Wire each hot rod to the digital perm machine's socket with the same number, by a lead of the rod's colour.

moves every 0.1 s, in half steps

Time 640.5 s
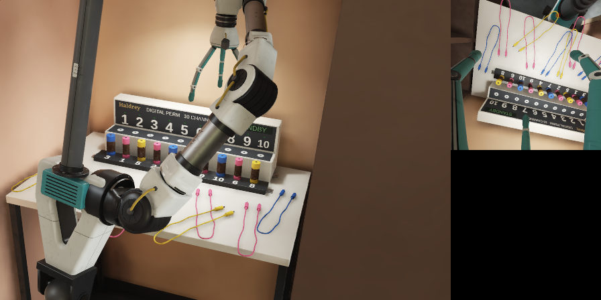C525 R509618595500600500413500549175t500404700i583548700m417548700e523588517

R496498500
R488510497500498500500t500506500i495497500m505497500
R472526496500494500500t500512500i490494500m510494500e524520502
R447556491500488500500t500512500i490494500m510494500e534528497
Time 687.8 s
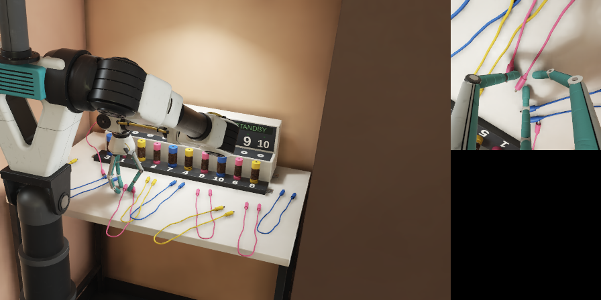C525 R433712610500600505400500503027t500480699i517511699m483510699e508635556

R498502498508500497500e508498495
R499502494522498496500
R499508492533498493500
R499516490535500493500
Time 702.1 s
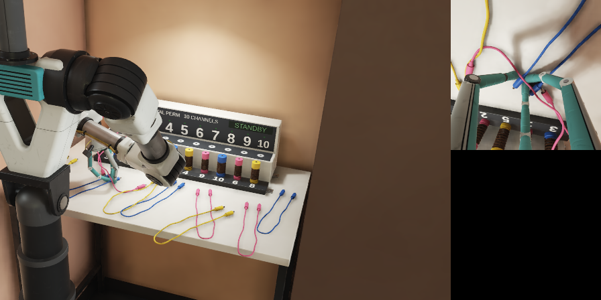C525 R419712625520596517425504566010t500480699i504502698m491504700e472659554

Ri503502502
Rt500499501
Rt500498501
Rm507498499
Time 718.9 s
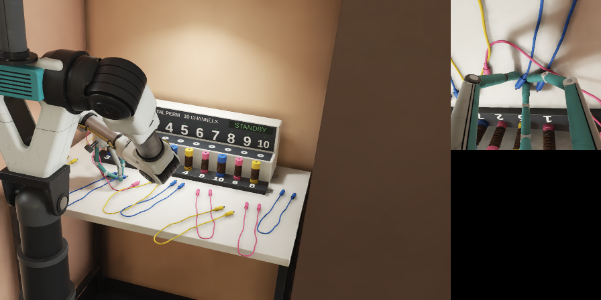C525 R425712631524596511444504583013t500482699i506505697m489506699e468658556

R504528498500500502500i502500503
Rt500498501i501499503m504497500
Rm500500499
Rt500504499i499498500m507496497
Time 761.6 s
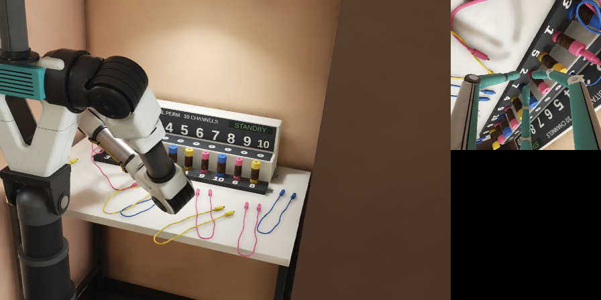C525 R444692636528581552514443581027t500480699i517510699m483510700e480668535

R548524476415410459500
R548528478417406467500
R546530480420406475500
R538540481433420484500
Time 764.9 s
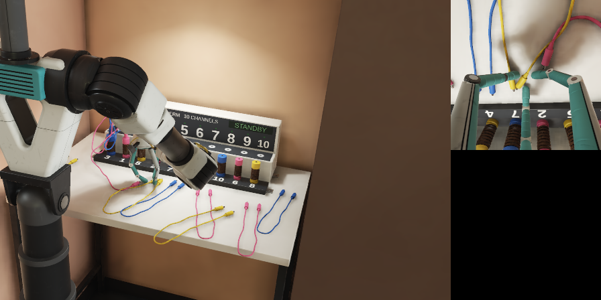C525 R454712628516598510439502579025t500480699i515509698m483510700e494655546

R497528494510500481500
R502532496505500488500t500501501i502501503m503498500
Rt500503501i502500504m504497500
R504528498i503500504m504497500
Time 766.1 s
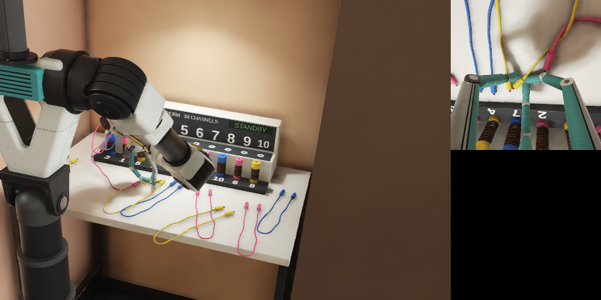C525 R455713627523596513439504579005t500484697i502503696m494504697e492656546

hold
Rm533481481
Ri472483484
hold
R500516500
R500506500
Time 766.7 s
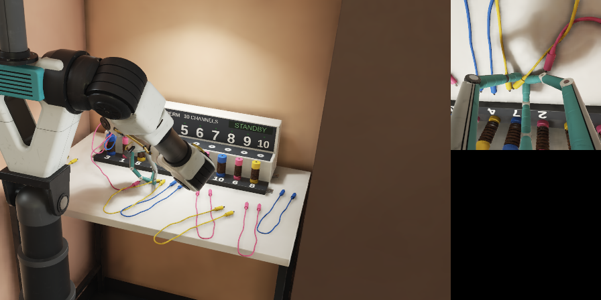C525 R455713627523596513439504579004t500485697i502502696m495504697e492656546

R500486500
R500468500
R500456500
R498458498t500518494i480487490m524485488
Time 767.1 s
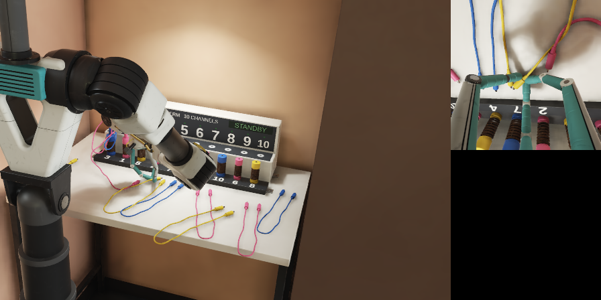C525 R455709628522597513439504579004t500486697i502503696m495504698e493656547

R496474496t500517495i482488491m522486489
hold
hold
hold
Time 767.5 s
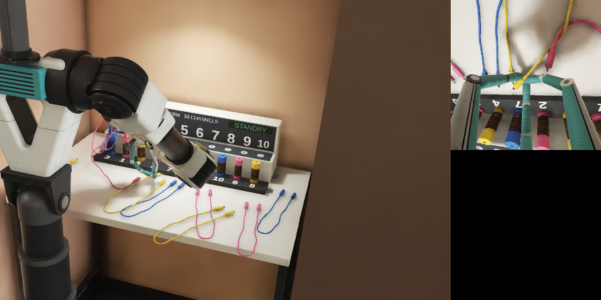C525 R455707628522597513439504579005t500485697i502503696m495504698e493655547

hold
R496482496510514501500
R497462492524530502500e508510479
R495432484546556506500
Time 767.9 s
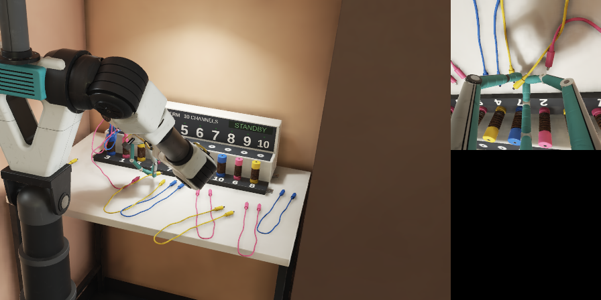C525 R455704627523596516444499583005t500485698i502503696m495504698e493656546

R494408481563578511500
R491396483577592521500t500520492i478486488m526484486
R493398493584596529500t500523491i475484486m530482483
R497410510587592540500t500526489i472482483m533480480
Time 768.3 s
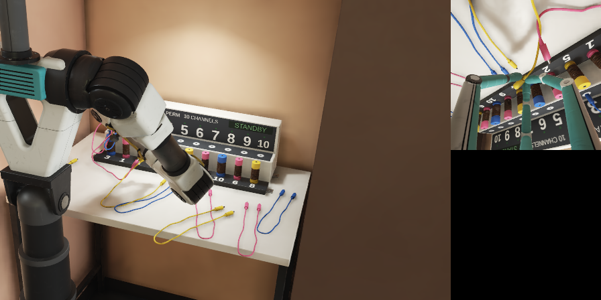C525 R454688627527587541490460591004t500485697i502503696m495504698e491663537

R502424528588588546500t500526490m533480481e461546436
R504440551590582554500e459542436
R506454569589576562500e453540438
R511470587591568568500e451538438
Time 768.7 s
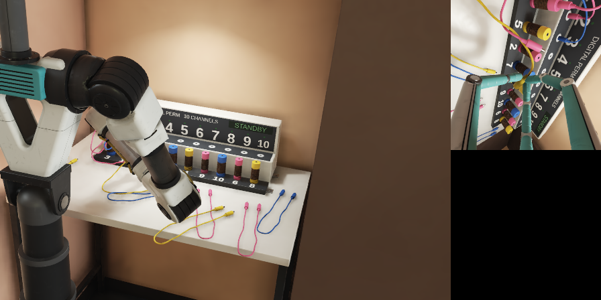C525 R456676636531568567546428552004t500486697i502503696m495505698e483670527

R513482602592560574500e445536443
R515490610591552580500e442530451
R512494611591544584500e437526462
R513504606584532579500e438520477
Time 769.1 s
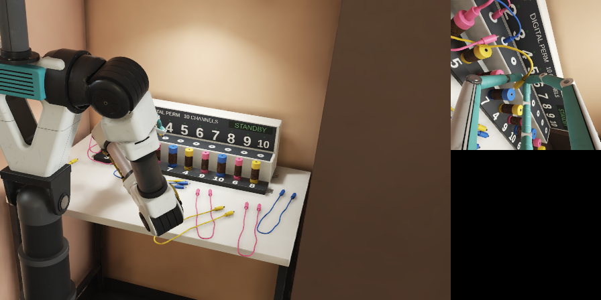C525 R459671655532541585584447494004t500486697i502503696m495505698e473676519

R514518598570522570500e443514491
R513534583546510546500e461504511
R512540571524504524500e480496526
R509536553e495492530
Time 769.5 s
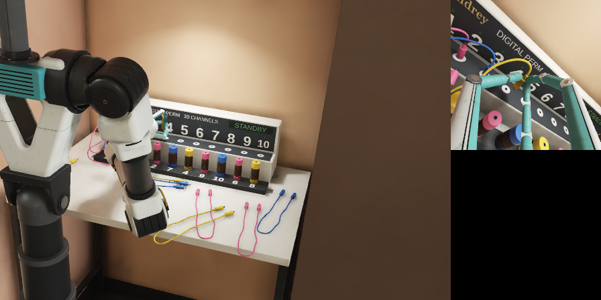C525 R461675670531523592594481473004t500486697i502503696m495505698e464677520

R505528537t500518493i480487489m524484487
R502516518t500517495i482488491m522485489
hold
Rt500517494m523485488
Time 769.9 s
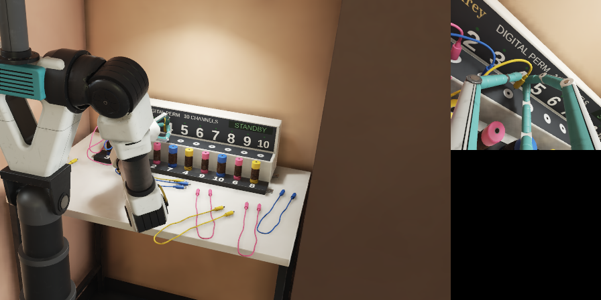C525 R462679675530522593595482473005t500485698i502503696m495504698e464676523

hold
hold
hold
hold
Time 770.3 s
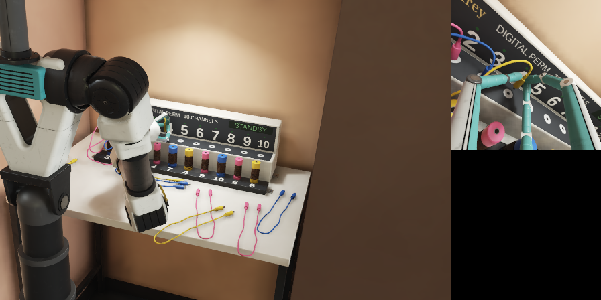C525 R462678675530522593595482473004t500485698i502503697m495504698e464676523

hold
R498496498
hold
hold
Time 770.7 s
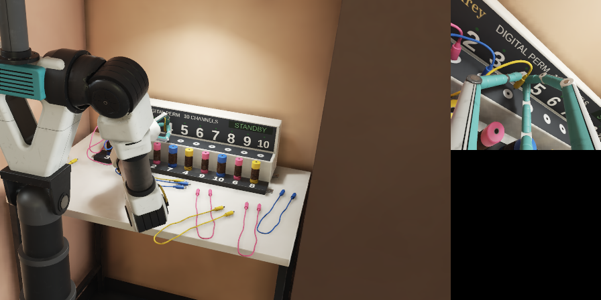C525 R462678675530522593595482473004t500485698i502503696m495504698e464676523

hold
R498504500500500502500
R498512500498500504500
R498520500
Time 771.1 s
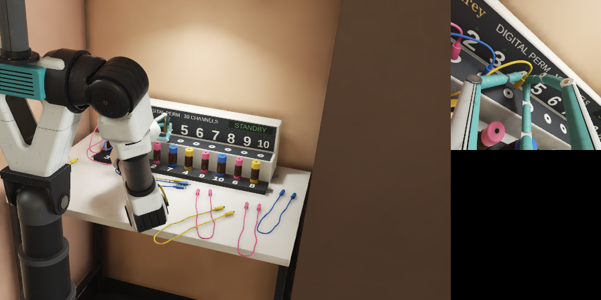C525 R462679675530523593595483473004t500485698i502503696m495504698e464676523

R496524498
R496526498498498502500
R496526498
R498520498
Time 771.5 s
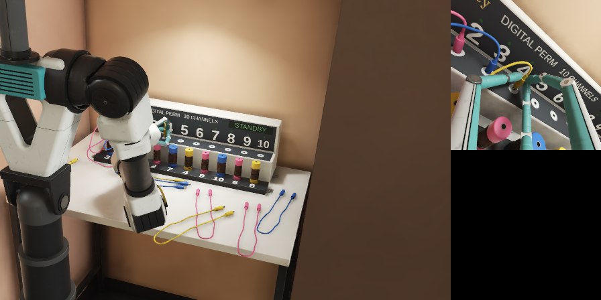C525 R462684675529524593595484474005t500485698i503503697m495505698e463677522

R498516498
Rt500520493i477486488m525483486
Rt500523491i474484485m528481483
Rt500526489i470482482m531479480
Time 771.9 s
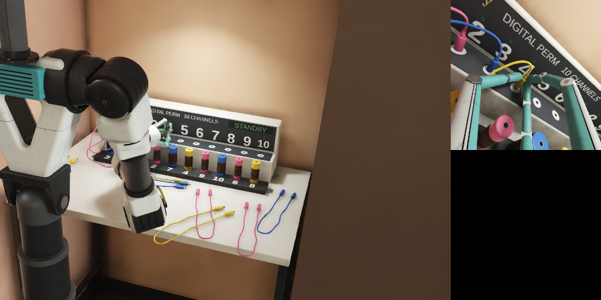C525 R462684675529524593595484475004t500485697i503503697m496505698e463677522

hold
Ri471482483
Rt500525490
R500512498t500532485i462477475m540475473
R504516496t500534484i460476473m541473471
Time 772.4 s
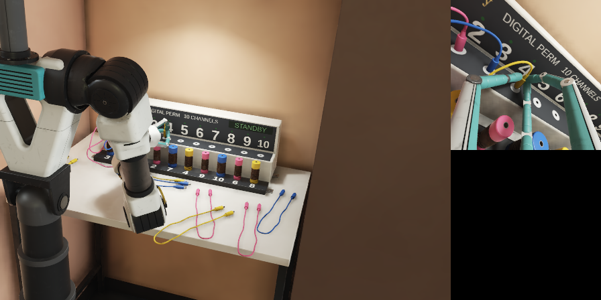C525 R462685675529524593595484475004t500486697i503503697m496505698e463677522

R506520497t500535484i459475472m542473470
R506522497
R504526496
R504528498e506500499
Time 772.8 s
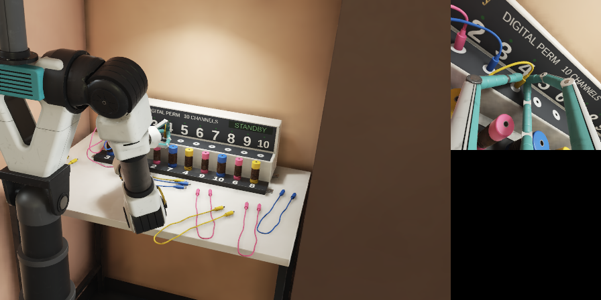C525 R462685675528523593595484475004t500487696i503504697m497505698e463677522

R504530498e506500499
hold
hold
hold
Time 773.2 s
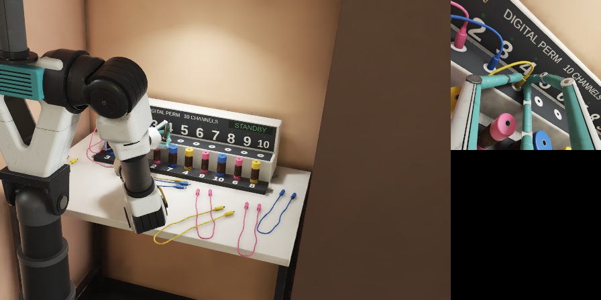C525 R462686676528523593595484475004t500487696i504504697m497505698e464677522

R502510496t500533485i461476473m540473471
R502500496t500524490i470482483m530480481
R502500496t500508497i489493495m511493495
R502500496t500499500i501500500m500501500
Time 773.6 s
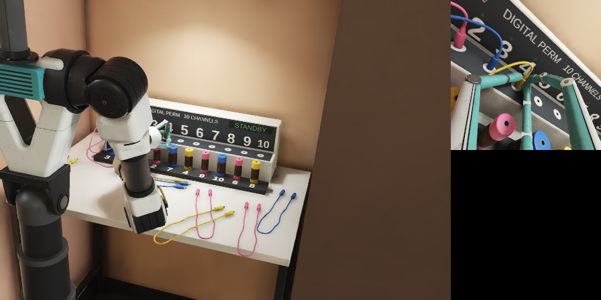C525 R462686675529524593595484475005t500485697i504504697m496505698e464677522

Ri501501500m500501500
Rt500499500i502501500m499501500
Ri502501500
Rm499501499
Rt500500499m499502499
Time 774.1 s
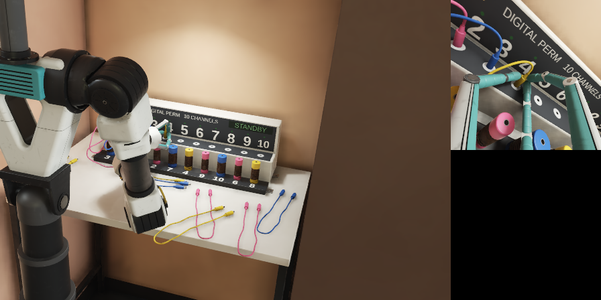C525 R463686675529525592595484474010t500482697i507505697m495506698e464677522

R498498496
R497494490m498503500
R494488479i500501500m497503500
R489480463m497503501
R483472444e506510458
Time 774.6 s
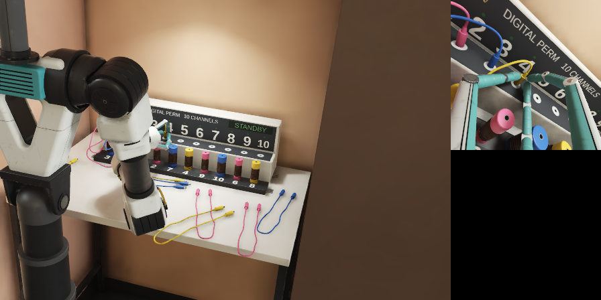C525 R462685673529525592595484474013t500482696i507506697m492508698e464677519

R471466419t500502501e505512438
R462464400500500498500t500501501i505502500m496501500e503514424
R456468404493498491500t500500502i508503502m493502501e500510432
R457474420482494478500t500498502i508503502m493501501e506504456
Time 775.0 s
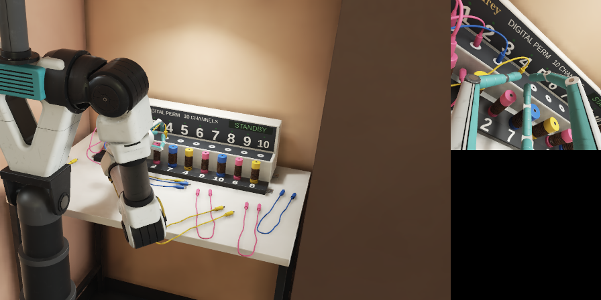C525 R457680658529525592595482475018t500483698i511508698m488510699e464680508

R459480442458482456500t500498502e526496504
R459486458435468436500t500498501i503501500m498500500e542486550
R457492468420454423500m499500500e553476585
R452498472415444420500t500499500i501500500m499500500e551466607
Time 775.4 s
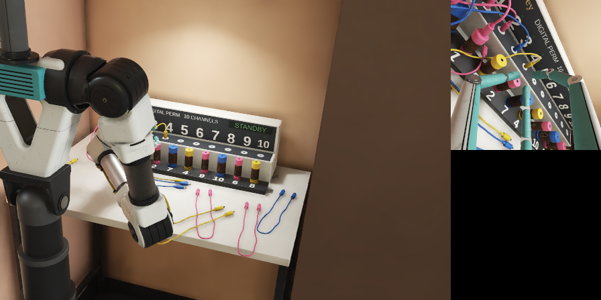C525 R451679649527544586587450499026t500481699i517510699m484510699e470678512

R452500474414434422500e546458618
R452500474416426427500e538450624
R452500476417418435500e534444623
R452500476419410441500
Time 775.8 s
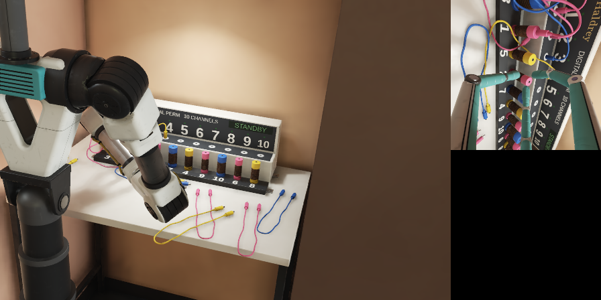C525 R442681644521571567547433557027t500480699i517510699m483510699e477670532

R454502478422404449500
R454504478423398457500
R454504478427394468500
R452504480430390476500e533406601
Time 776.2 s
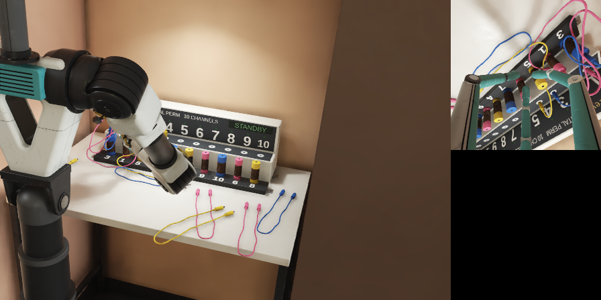C525 R434683639512591540487462591027t500480699i517510699m483510699e479659550

R453508482433386486500e565374606
R459512484438388495500e577346607
R467524483448406502500e563362584
R473534484461430507500e534406553
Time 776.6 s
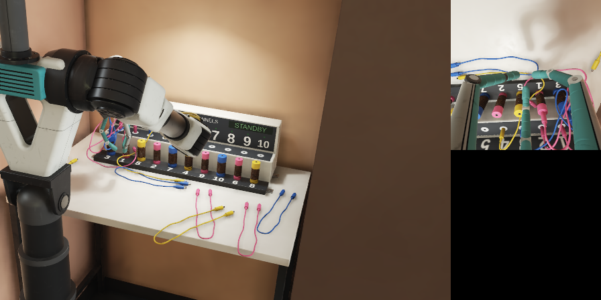C525 R427686635504599510430496572027t500480699i517510699m483510699e489637568

R481540486477460506500e512458521
R489538493490480505500
R492526495
hold
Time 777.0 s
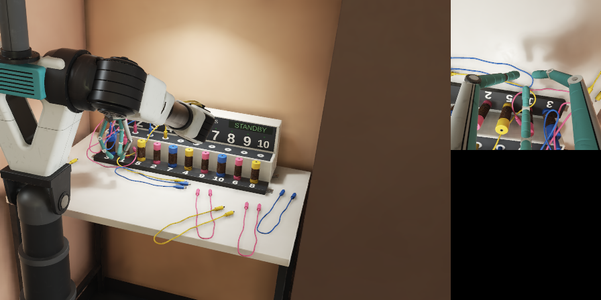C525 R424693632500600500418500558027t500480699i517510699m483510699e490632570

hold
hold
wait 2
R503500508504496498500
R512504521506488497500
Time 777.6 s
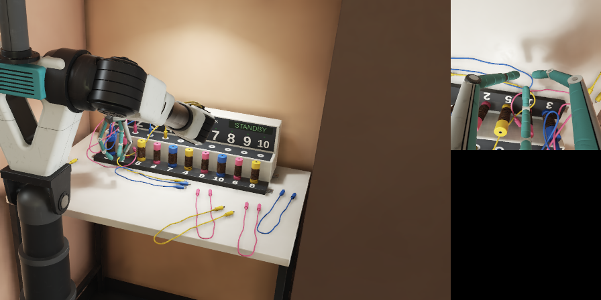C525 R424693633500600500418500557027t500480699i517510699m483510699e490633570

R524508542513478491500
R533512557517468489500
R536514569521464488500
R538518570519464488500
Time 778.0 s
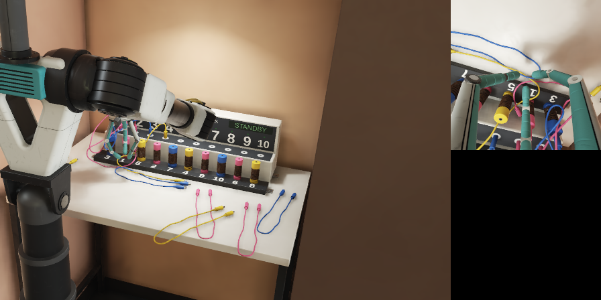C525 R430696642504600509410500544027t500480699i517510699m483510699e492630571

R533518565515474489500
R523518558
R514514547
R507512533
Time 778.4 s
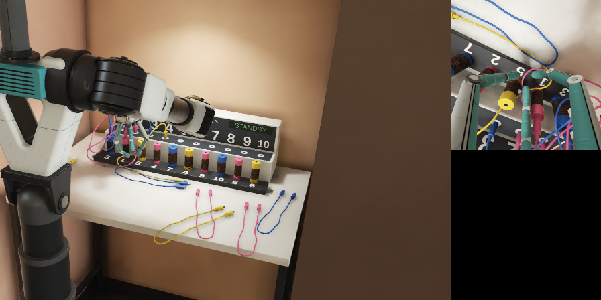C525 R435699653507599516406502533027t500480699i517510699m483510699e490629573

hold
R499502506
R498498500
hold
hold
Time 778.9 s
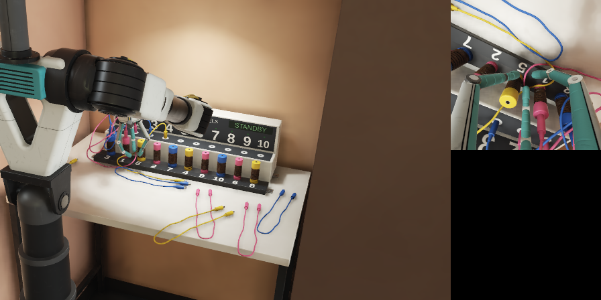C525 R435700655507598516406502533027t500480699i517510699m483510699e489628573

R500504496505488510500
R504510494510478519500
R506522495512472523500
R504530496512474519500
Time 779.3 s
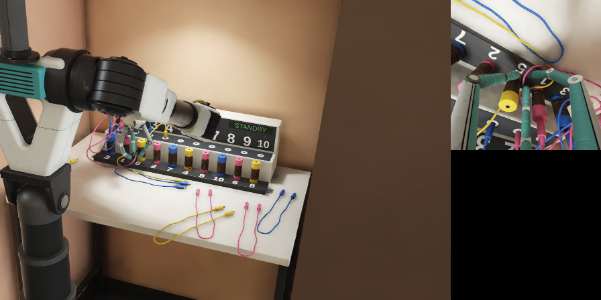C525 R435702655496598521403491522027t500480699i517510699m483510699e495630569

R500532500509484513500
R496526504505492506500t500503500i498499500m502499500
Rt500505500i496498500m504498500
Rm504498500
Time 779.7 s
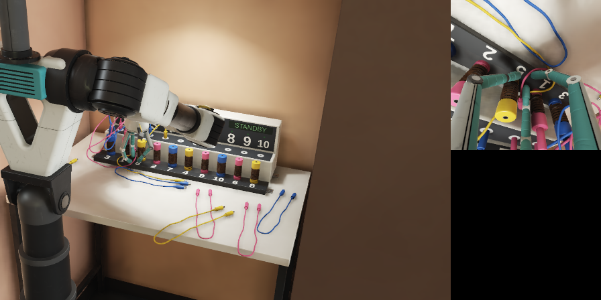C525 R435706656491597524402486517020t500484699i514508699m486509699e498633566

Rt500505500i496498500m504498500
Rt500505500i497498500m504497500
Rt500505500i497498500
Rt500505500i497498500m504497500
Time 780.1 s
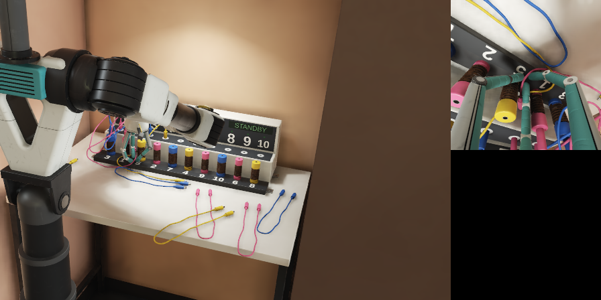C525 R435706656491597524402486517010t500490699i510506699m490506699e497633566

Rt500505500i497498500m504498500
R498498498t500505500i496498500m504498500
Rt500505500i496498500m504498500
Rt500506500i496497500m504497500
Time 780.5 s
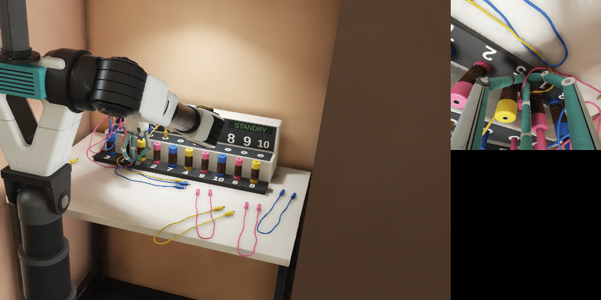C525 R435706656491597524402487517003t500494700i508506700m494504700e497633566

Rt500506500i495496500m504497500
Rt500507499i494496499m505496499
Ri493495499m506495499
Rt500504498i493495498m507495498
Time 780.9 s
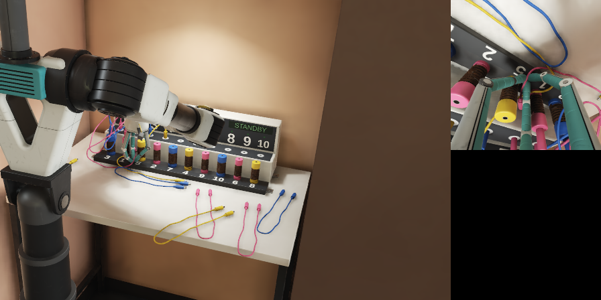C525 R435706656491597524402486517000t500496701i507505701m495504701e497633566

Ri493494498
Rt500509497i492494496m508494496
Rt500514495i487491494m513491494
hold
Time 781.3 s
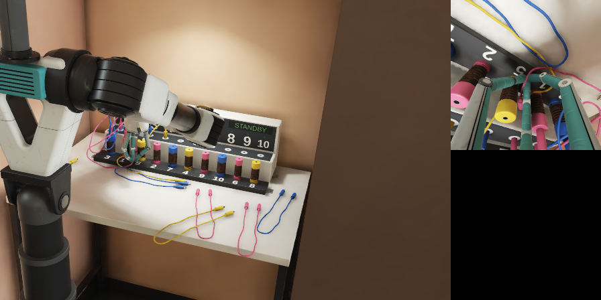C525 R435706656491597524402487517000t500496701i505505701m497504701e498633566

Rt500510497i491493496m508493496
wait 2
Rt500510496
R495496492
R491494483
R487490467
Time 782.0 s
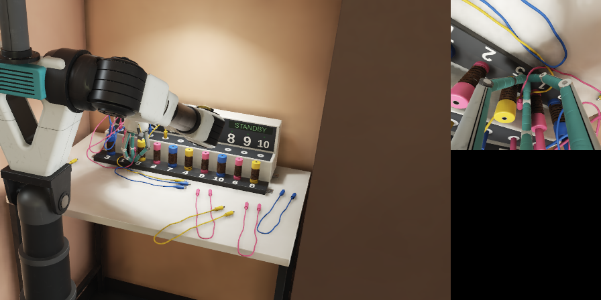C525 R435706655491597524402487517000t500497701i505505701m496505701e498633565

R482486454
R479482442498500500500
R479482436496502500500e521500486
R484484430492504497500
